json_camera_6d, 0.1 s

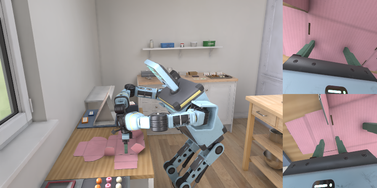R -133 307 1617, 13 95 27, 4 27 -96, 37. L -106 377 1460, 1 96 27, -7 -27 96, 94. Base. Camera 1567, -3 -96 -27
{"right": {"position": [-0.133, 0.307, 1.617], "rotation": [0.990, -0.140, 0.003, 0.041, 0.272, -0.961], "gripper": 0.037}, "left": {"position": [-0.106, 0.377, 1.460], "rotation": [-0.998, 0.027, -0.060, -0.066, -0.265, 0.962], "gripper": 0.094}, "base": [0.000, 0.000, 0.000]}

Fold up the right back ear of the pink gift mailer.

{"right": {"position": [-0.160, 0.301, 1.639], "rotation": [0.999, -0.033, 0.033, 0.041, 0.275, -0.961], "gripper": 0.042}, "left": {"position": [-0.104, 0.391, 1.463], "rotation": [-0.998, 0.033, -0.055, -0.062, -0.247, 0.967], "gripper": 0.096}, "base": [0.000, 0.000, 0.000]}
